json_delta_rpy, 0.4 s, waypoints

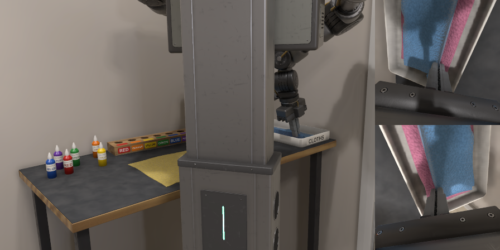R 523 -67 39, 25 -16 -96, 81 -51 29, 2. L 617 82 39, 25 -15 -96, -81 51 -29, 2. Base. Camera -951 -246 425, 90 37 -23, 37 -93 -4

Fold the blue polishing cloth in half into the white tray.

{"right": {"position": {"x": -6.0, "y": 3.9, "z": -10.7}, "rotation": {"roll": 0.3, "pitch": 0.7, "yaw": 0.1}, "grip": 0.00}, "left": {"position": {"x": -7.1, "y": 3.9, "z": -11.2}, "rotation": {"roll": 0.3, "pitch": 0.8, "yaw": 0.0}, "grip": 0.00}}
